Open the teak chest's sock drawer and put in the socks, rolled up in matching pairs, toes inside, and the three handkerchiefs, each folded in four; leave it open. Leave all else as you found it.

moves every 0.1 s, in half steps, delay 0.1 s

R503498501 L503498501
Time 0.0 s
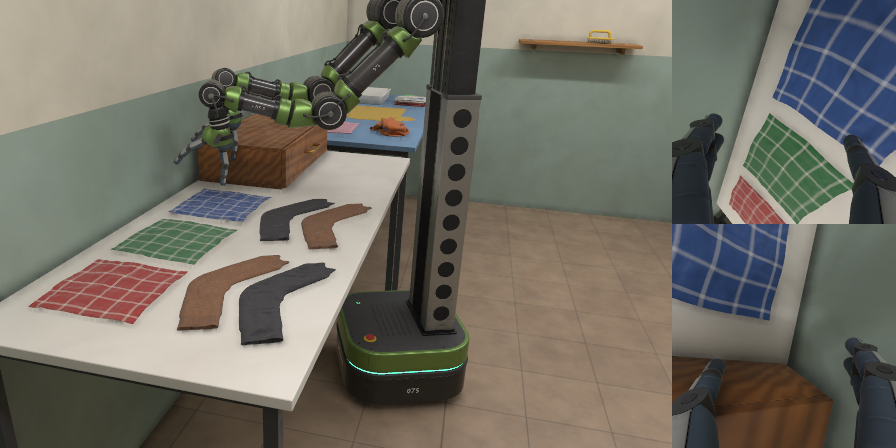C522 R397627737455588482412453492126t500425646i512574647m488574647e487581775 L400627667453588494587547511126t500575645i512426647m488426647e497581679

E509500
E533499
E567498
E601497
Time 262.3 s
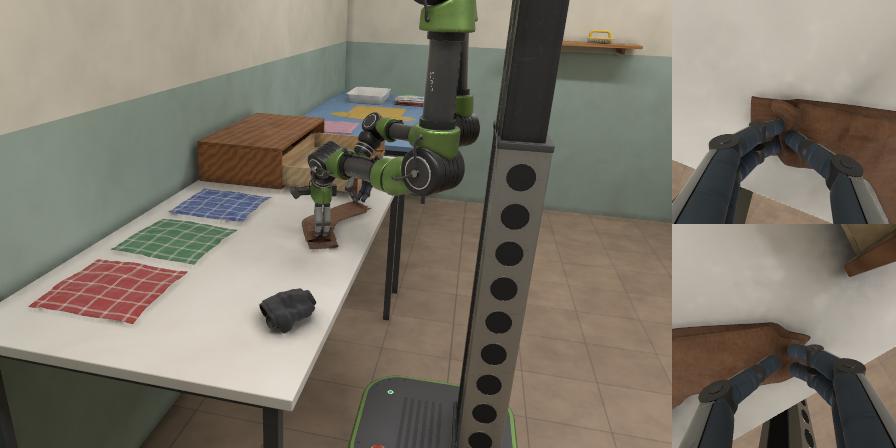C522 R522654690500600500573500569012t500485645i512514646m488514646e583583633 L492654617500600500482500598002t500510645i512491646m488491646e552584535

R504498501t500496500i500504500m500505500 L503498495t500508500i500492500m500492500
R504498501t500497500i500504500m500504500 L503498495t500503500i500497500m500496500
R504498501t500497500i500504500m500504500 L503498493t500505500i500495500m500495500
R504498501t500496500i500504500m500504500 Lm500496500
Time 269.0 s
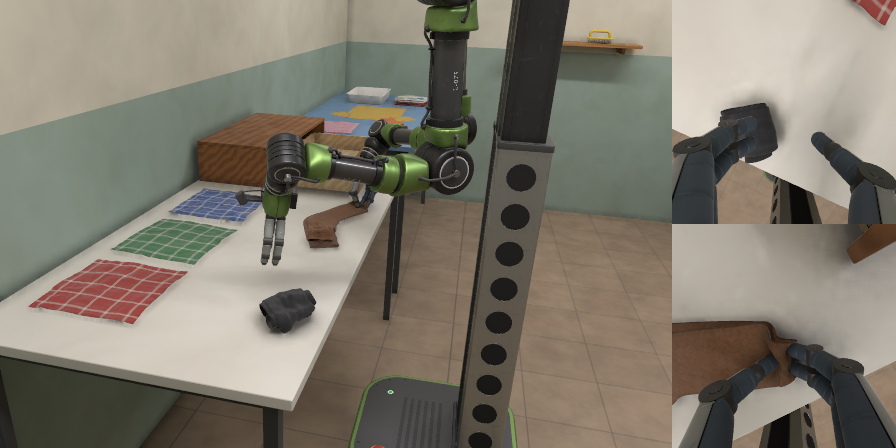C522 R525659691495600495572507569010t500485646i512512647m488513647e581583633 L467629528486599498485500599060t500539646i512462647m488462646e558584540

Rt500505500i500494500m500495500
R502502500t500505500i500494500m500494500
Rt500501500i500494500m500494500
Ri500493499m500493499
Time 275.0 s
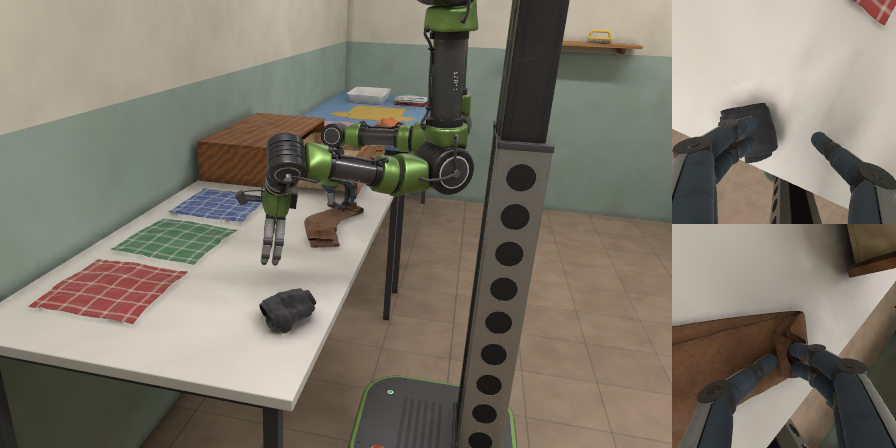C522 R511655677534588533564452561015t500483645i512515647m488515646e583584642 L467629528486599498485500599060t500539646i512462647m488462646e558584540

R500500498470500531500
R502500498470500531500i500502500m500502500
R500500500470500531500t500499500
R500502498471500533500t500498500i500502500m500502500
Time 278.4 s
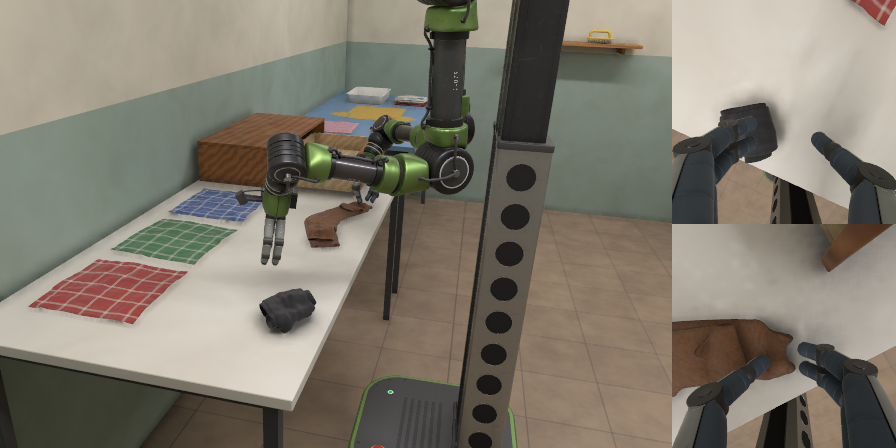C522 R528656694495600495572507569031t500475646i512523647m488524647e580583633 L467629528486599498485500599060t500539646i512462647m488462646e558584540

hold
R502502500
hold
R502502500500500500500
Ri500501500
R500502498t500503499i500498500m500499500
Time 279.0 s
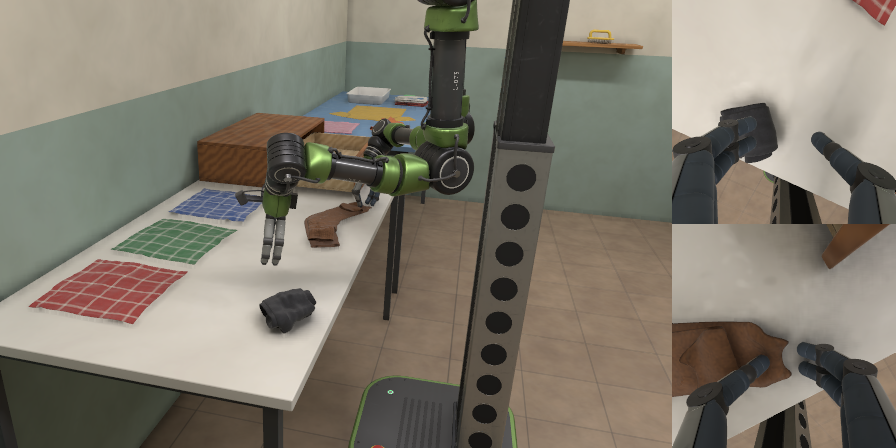C522 R528659695496600496572506569030t500475646i512522646m488523646e580583634 L467629528486599498485500599060t500539646i512462647m488462646e558584540

Rt500511496i500493498m500493498
R497502497498500502500t500518493i500487496m500487496
R497502495t500526488i500480492m500479492
R497498495497500503500t500518492i500484494m500484494
R497498495t500516492i500485494m500485494
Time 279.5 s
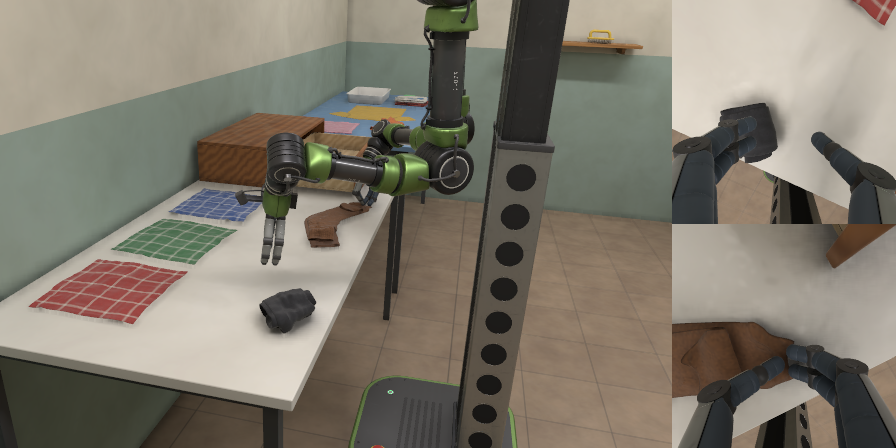C522 R528659694495600496572507569000t500496637i512508641m488508641e580583634 L467629528487599498485500599060t500539646i512462647m488462646e558584540

Rt500485509i500510506m500511506
R497500497498500502500t500495505i500503503m500503503
R497500495t500488508i500507505m500507505
R497498495502500500500t500501500i500498500m500498500
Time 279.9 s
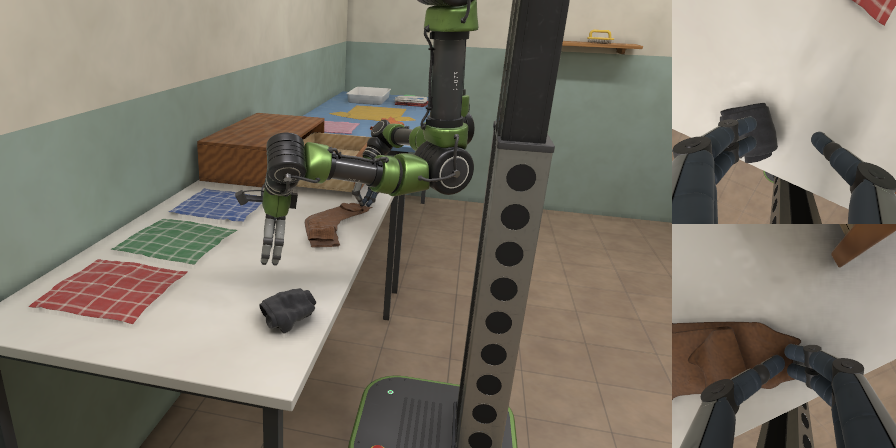C522 R527659693494600494572508569001t500492642i512510644m488510644e580583634 L467629528486599498485500599060t500539646i512462647m488462646e558584540

R496498493503500497500t500513494i500489496m500489496
R496498493505500495500t500526484i500479490m500479490
R494498493508500490500t500522487
R494498491518500481500i500484492m500485493
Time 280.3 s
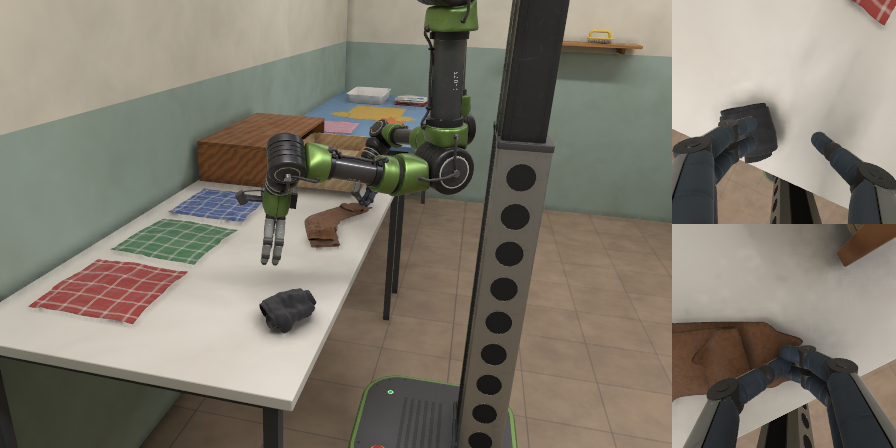C522 R526659692496600496572506569000t500500638i512503642m488503642e580583633 L467629528486599498485500599060t500539646i512462647m488462646e558584540

R494498491520500479500t500514492m500486493
Rt500491508i500504505m500504505
Ri500504505m500504505
R500498500t500493506i500502503m500502503
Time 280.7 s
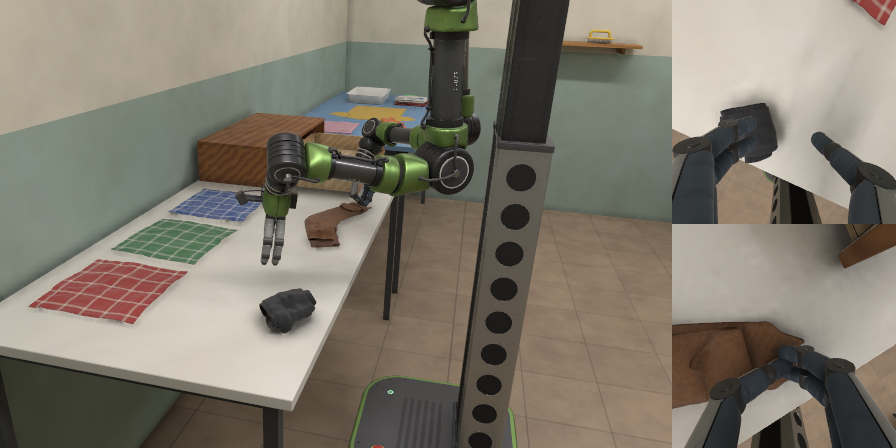C522 R525659691506600505572492569000t500499641i512504645m488504645e583583632 L467629528486599498485500599060t500539646i512462647m488462646e558584540

Rt500499503i500497501m500497501
Rt500503501i500495500m500495500
hold
Rt500507497i500493497m500493497
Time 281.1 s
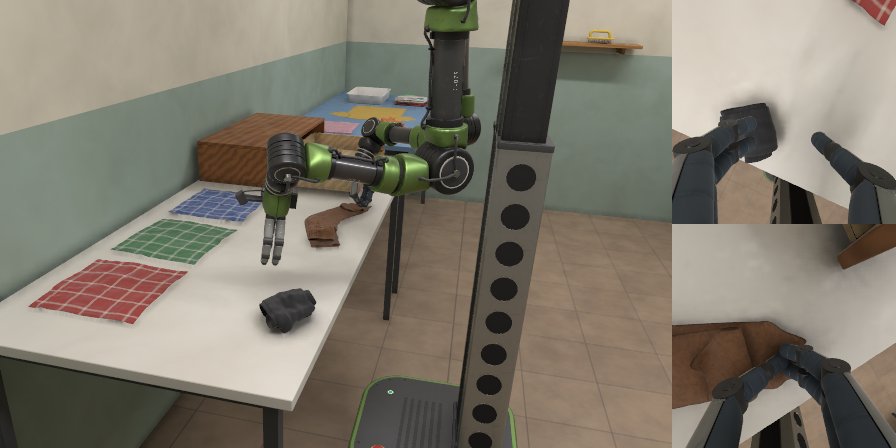C522 R525658692506600506572492569000t500495646i512504648m488504647e583583632 L467629528486599498485500599060t500539646i512462647m488462646e558584540

Rt500519489i500483491m500483491
Rt500529480i500475485m500475485
Rt500529479i500474484m500475485
Ri500476485
Rt500524483i500479487
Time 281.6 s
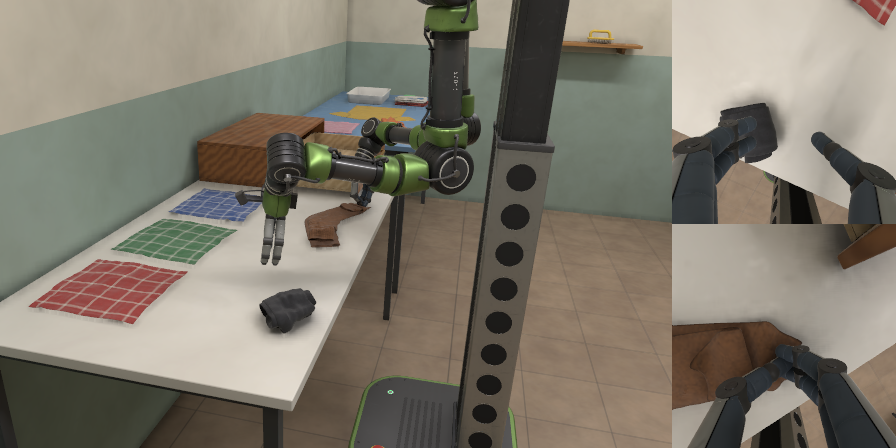C522 R525659691506600506572492569000t500502642i512499645m488499645e583583632 L467629528487599498485500599060t500539646i512462647m488462646e558584540

Rt500520485m500483489
Rt500517488i500485491m500485491
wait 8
R497488495506500492500
R491478490513500487500
R489470486520500481500
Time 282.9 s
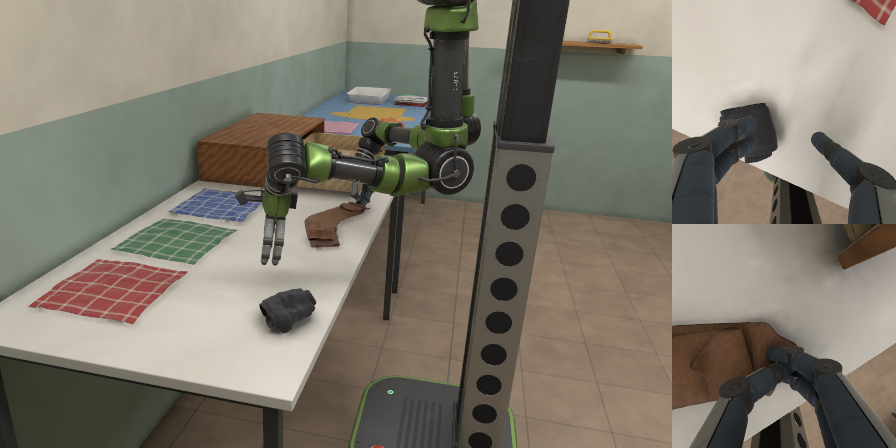C522 R525658691507600506572491569000t500507639i512493642m488494642e584583632 L467629528486599498485500599060t500539646i512462647m488462646e558584540

R489470486520502479500
R491478490515502484500
hold
hold
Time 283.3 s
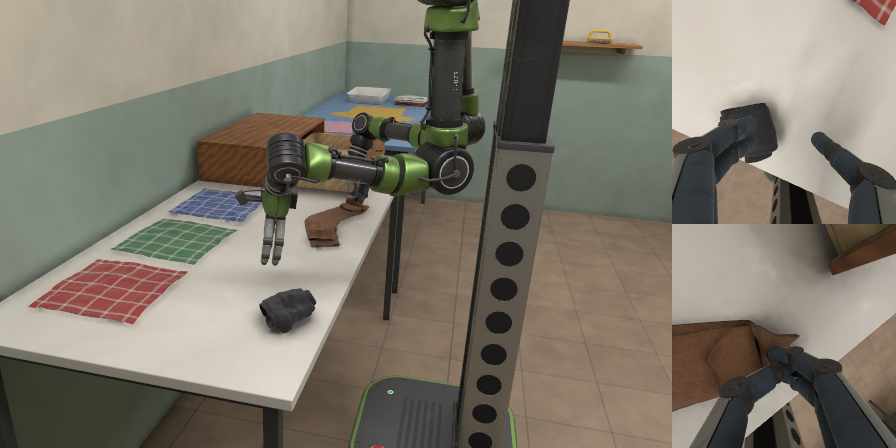C522 R523654690518597517570476567000t500507639i512493642m488493642e587582633 L467629528486599498485500599060t500539646i512462647m488462646e558584540

R502498500
hold
hold
hold
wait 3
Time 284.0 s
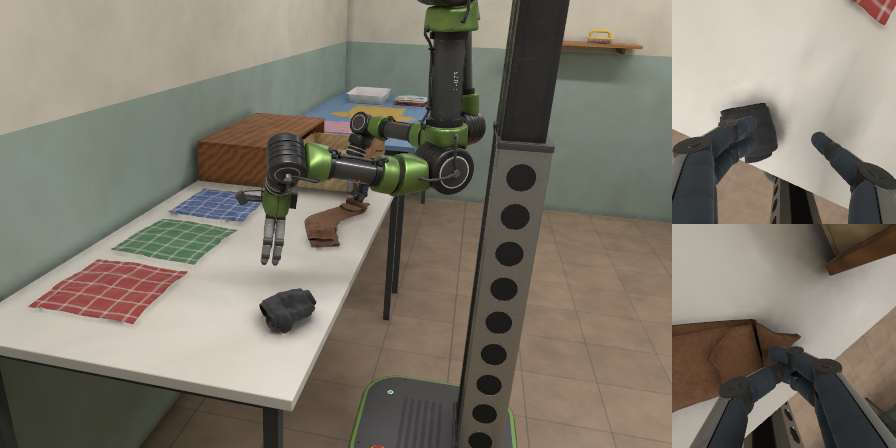C522 R523653689519597518570474566000t500507639i512493642m488493642e587582633 L467629528486599498485500599060t500539646i512462647m488462646e558584540

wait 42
R500496498502500500500
R497494497505500495500
R494490493508500492500
R494488491511500487500
R491486490513500487500
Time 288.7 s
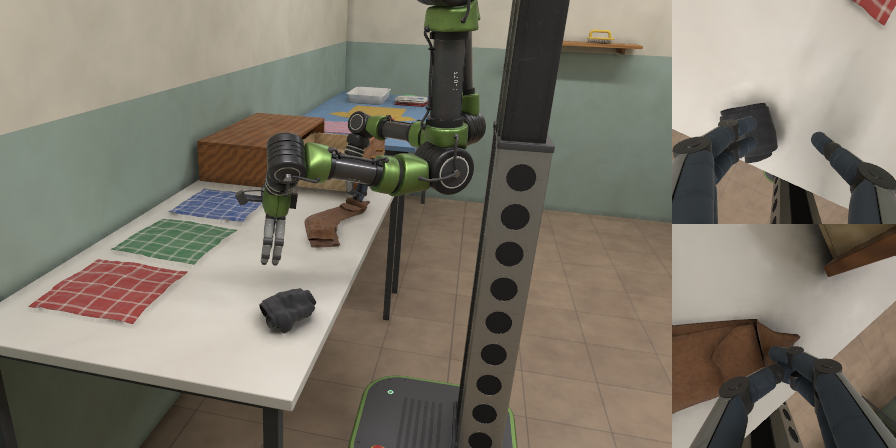C522 R522652689522595521570470565000t500507639i512493642m488493642e588582634 L467629528486599498485500599060t500539646i512462647m488462646e558584540

R489486488515500484500
R487486487517500484500
R486486485516500482500
R486490485516500482500t500488506i500511504m500511504
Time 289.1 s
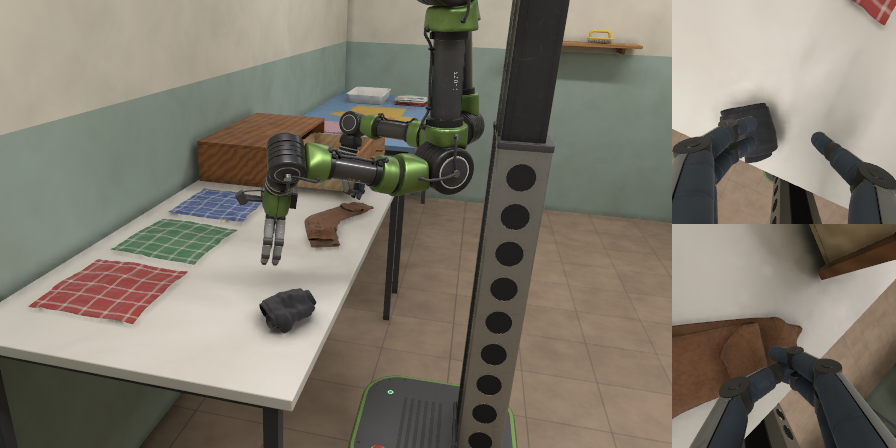C522 R521650687530591529566458562000t500507639i512493642m488493642e588583636 L467629528486599498485500599060t500539646i512462647m488462646e558584540

R486492485516500482500i500511505m500511505
R487496487517500484500t500489505
R486498485517500484500t500490504i500509504
R486500485516500482500m500509504
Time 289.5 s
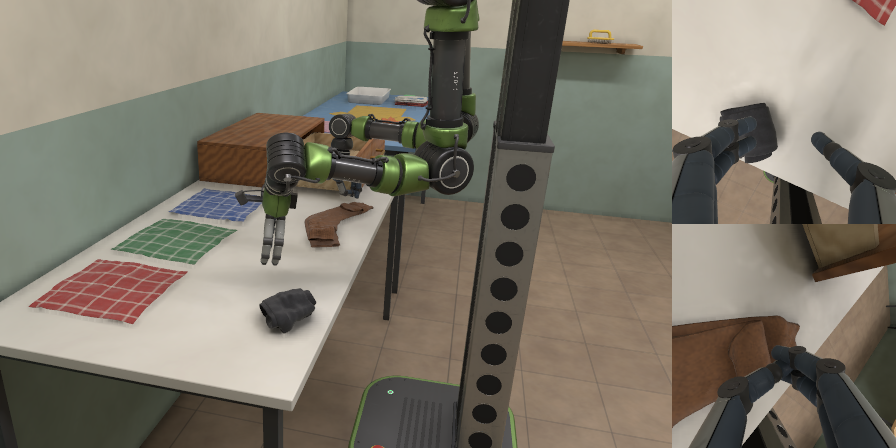C522 R518649685539584538561445557000t500504641i512496643m488496643e586583640 L467629528487599498485500599060t500539646i512462647m488462646e558584540

R486500485516500482500t500489503
R486502485516500482500i500510504
R484502483515500484500m500510505
R483502481515500484500t500491503i500510505m500510505
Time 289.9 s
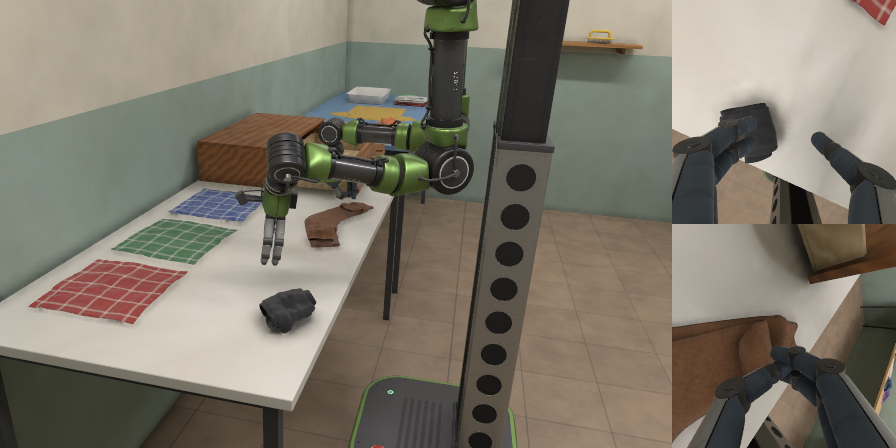C522 R516649682548575545555434551000t500503640i512495643m488495643e582584643 L467629528487599498485500599060t500539646i512462647m488462646e558584540

R483502481517500484500i500510505m500510505
R481504482516500482500
R479508480516500482500t500492503
R479512478515500484500
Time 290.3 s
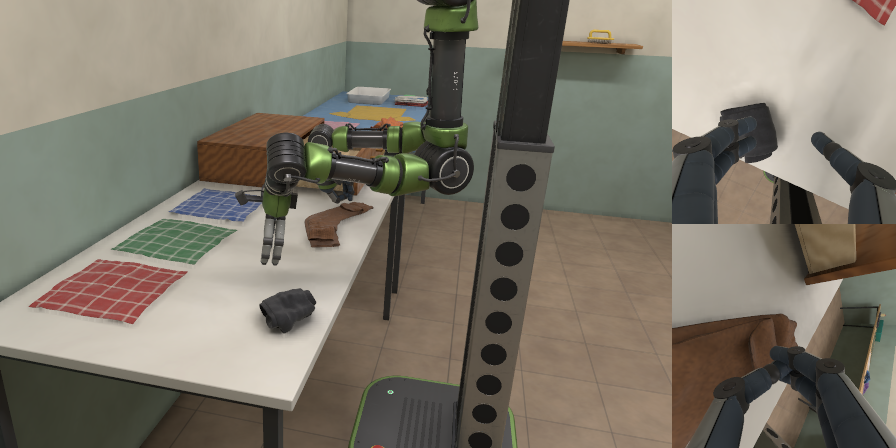C522 R513649680555565552548424545000t500503640i512494642m488494642e575584645 L467629528486599498485500599060t500539646i512462647m488462646e558584540

R479516478513500487500t500491502m500511505
R481516480510500490500i500511506
R486514485508500492500
R494508491505500495500i500512506m500512506
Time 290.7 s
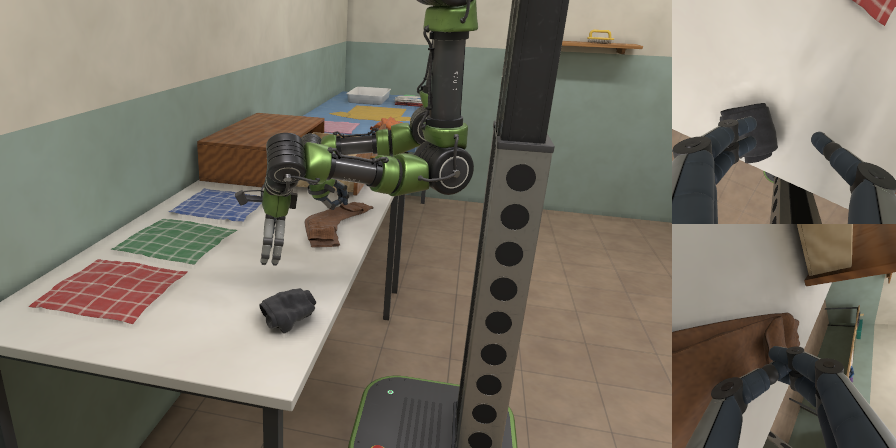C522 R509652676560556557541417539000t500501639i512493642m488493642e567584646 L467629528487599498485500599060t500539646i512462647m488462646e558584540

R497504497
Rt500492502
R502500500
Rt500491502
hold
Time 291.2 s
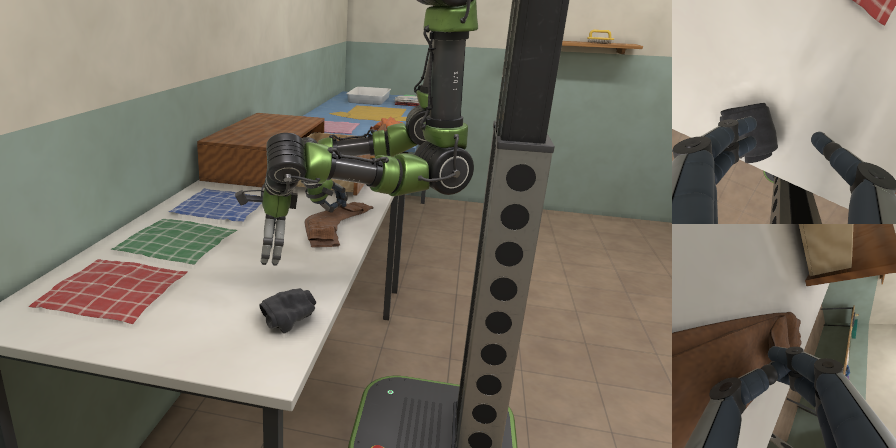C522 R508652675561554558540416537000t500500639i512492641m488492641e564583646 L467629528486599498485500599060t500539646i512462647m488462646e558584540

R502496502498500502500
R505492503495500505500
R508488506492500510500t500491502i500515507m500515507
R512484508487500513500t500487502i500518507m500518507
R513482511482500519500t500481503i500523508m500523508
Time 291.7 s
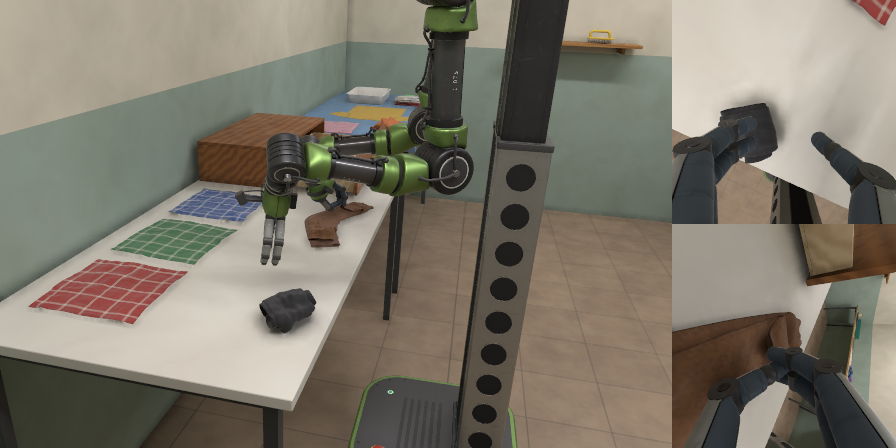C522 R509652676559557556542418539000t500500638i512492641m488492641e566584646 L467629528487599498485500599060t500539646i512462647m488462646e558584540

R518482514478500521500t500480504i500525508m500525508
R518484516477500524500t500480505m500526509
R520490516477500526500t500482504i500527510m500527510
R520494518477500526500t500481504i500527510m500528510
